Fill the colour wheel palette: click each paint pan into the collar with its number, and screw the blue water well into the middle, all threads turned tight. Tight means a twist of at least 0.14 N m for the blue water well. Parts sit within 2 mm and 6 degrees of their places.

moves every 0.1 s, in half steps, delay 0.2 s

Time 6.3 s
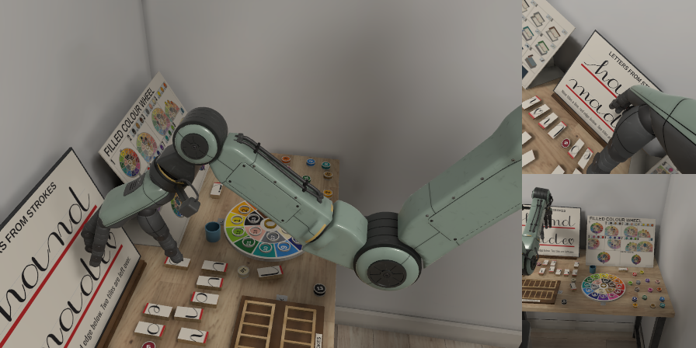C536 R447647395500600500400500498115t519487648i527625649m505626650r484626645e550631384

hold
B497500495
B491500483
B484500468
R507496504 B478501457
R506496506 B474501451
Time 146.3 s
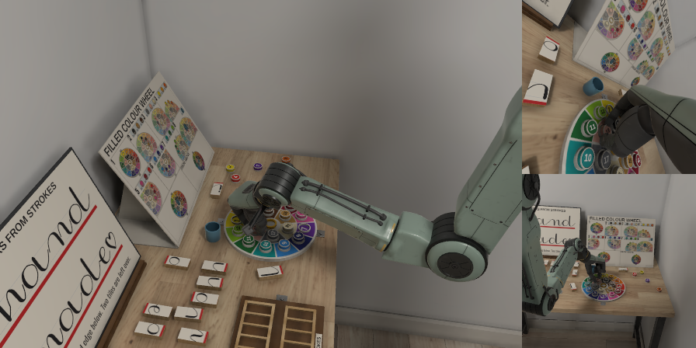C536 R498694466522596520432500573008t518537648i522574649m508554576r486551568e589646401

R503498503t501500500i501501500
Rt500500499
R501492501t500500499i500500499
R501472501499500501500t499498499i499502499
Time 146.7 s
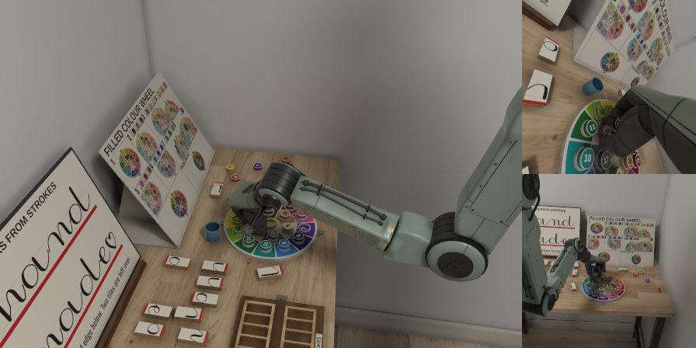C536 R498694466521596520432500573011t518535649i522576650m508554576r486551568e588646402

R500454508496500504500t500492500i498507500m500499504r500499503
R491448541493500507500t500493501i498508501m500500507r500499506
R483452576491500508500t501496501m500500507r500499506
R475470602491500508500i500501500m500500504r500499507
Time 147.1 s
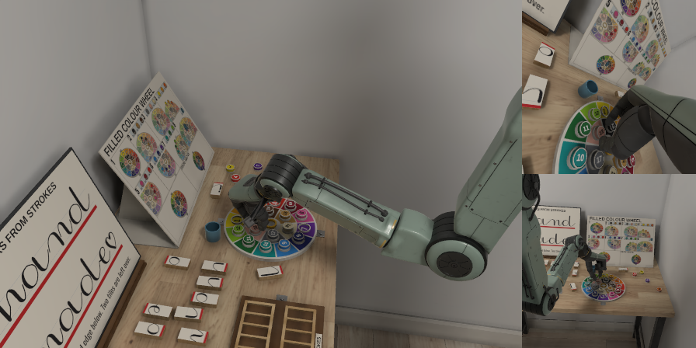C536 R498688467520596519432500573015t518532648i521579649m508554577r487551568e588646402

R471490616491500511500t501501500m500501504r500499506
R471498622491500511500m500500503r500499505
R473498623491500511500
R473498623492500512500m500500502
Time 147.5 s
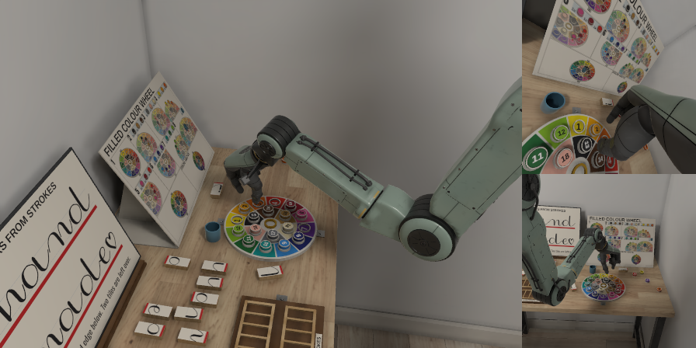C536 R492682490513599511432501573021t519528649i520584650m508554585r487549578e575641417

R471500622492500512500m500500502
R473502609493500510500
R476504595493500510500m500499502
R480514581495500510500
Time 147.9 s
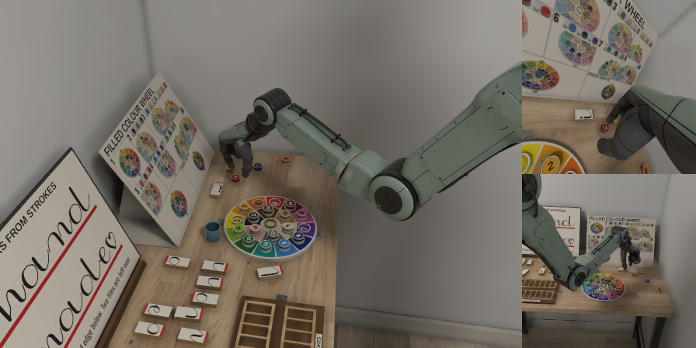C536 R486681514506600504432501573021t519528649i520583650m508554587r487549580e567633432

R486532559
R490546539m500500501
R490552528
R494550514
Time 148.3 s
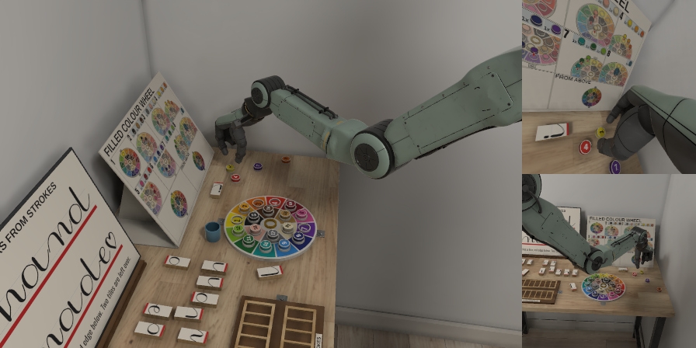C536 R482685532501600499431501573021t519528649i520583650m508553589r487549580e560622447

R499544501
R500526497
R500510497
R499504499
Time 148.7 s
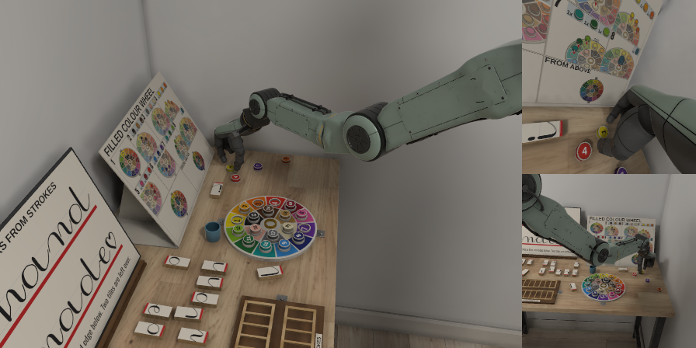C536 R481696536500600500431501573021t519528649i520583650m508553589r487549580e557617452

hold
hold
hold
Rt500502500
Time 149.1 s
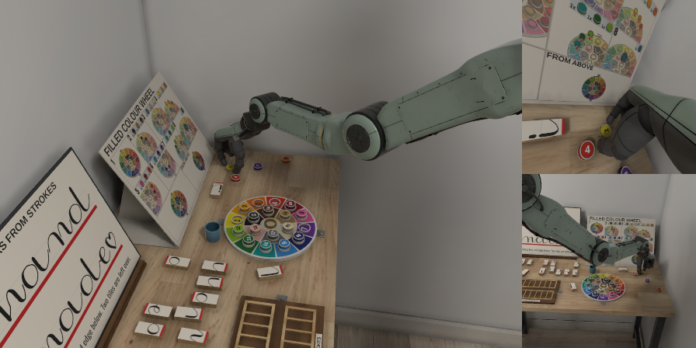C536 R480696535500600500431500573021t519528649i520583650m508553589r487549580e557617452

R500498497t500506500i500496500
Rt500509500i500493500
Rt500510500i500490501
Rt501501500i500499500
Rt501505498i501496498m500500498r500500498
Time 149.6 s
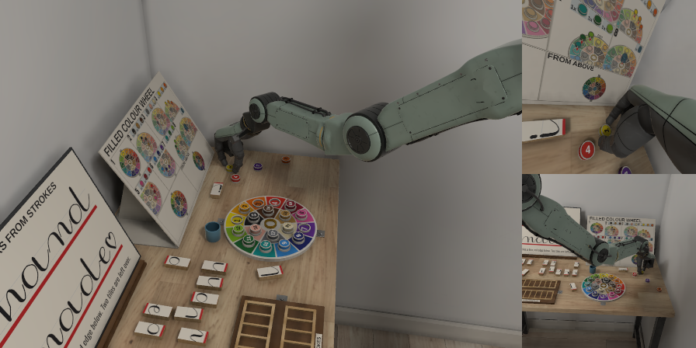C536 R480696535500600500431500573012t519535649i520579650m508553589r487549580e557617452

Rt501510497i501492497m500499496r500500496
Rt501512497i502490497
Ri501490497m500500496r500500496
R500502500i502489497m500500496r500500497
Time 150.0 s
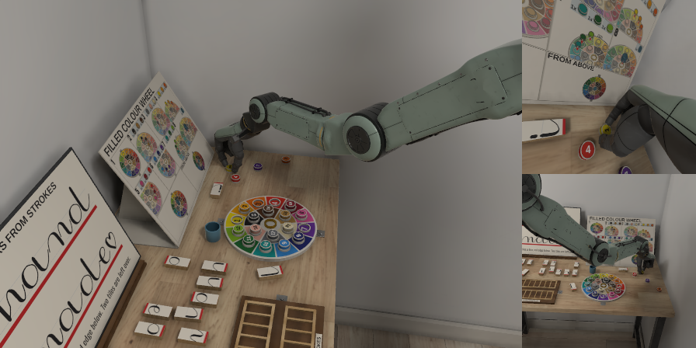C536 R480696535500600500431500573009t520537648i521577649m508552587r487549577e557617452

Rt501511497m500500496r500500497
Rm500500496r500501497
R500494500
R500474497m500500496r500501497
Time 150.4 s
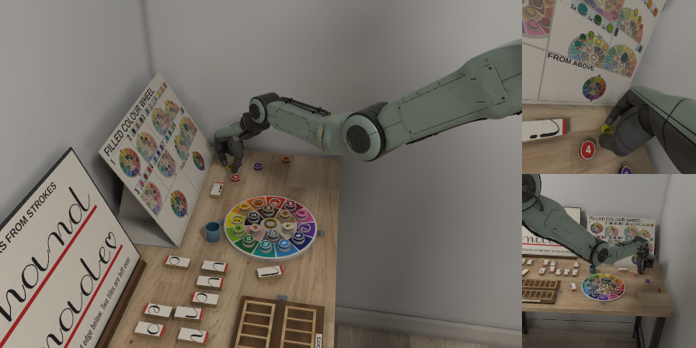C536 R480696535500600500431500573008t520537648i521577649m508552581r487549572e557617452

R500454492
R502446473m500501497r500501497
R504446458
R507456442
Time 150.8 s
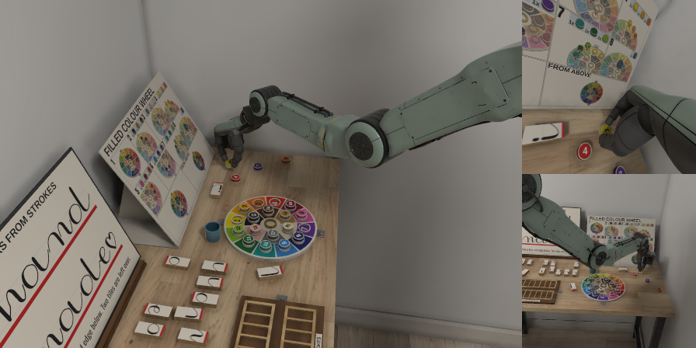C536 R480689534500600500432500573008t520537648i521577649m508552578r487550570e558619450

R509476421
R511492400
R512500386
R513500379
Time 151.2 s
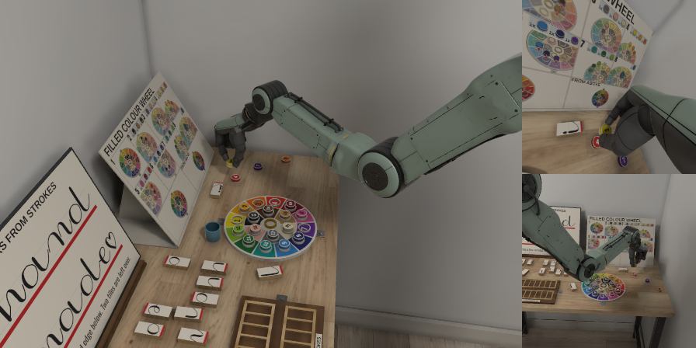C536 R483682516500600501432499573009t520537648i521577649m508553577r487551568e566632434

R513502376
R513504379
R511514391497500500500
R509526410
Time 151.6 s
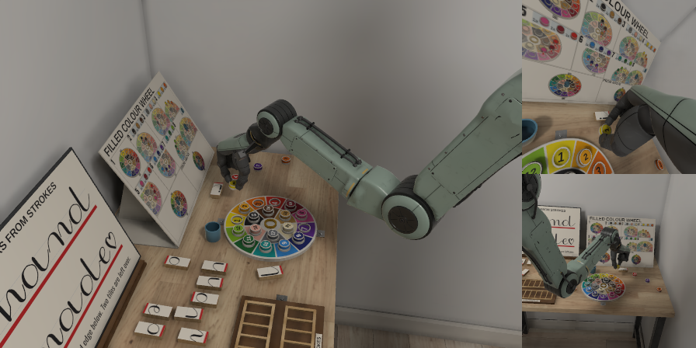C536 R485681493500600501432499573009t520537648i521577649m508553577r487551568e573639421

R506538448
R502540482
R499528499
R500514500
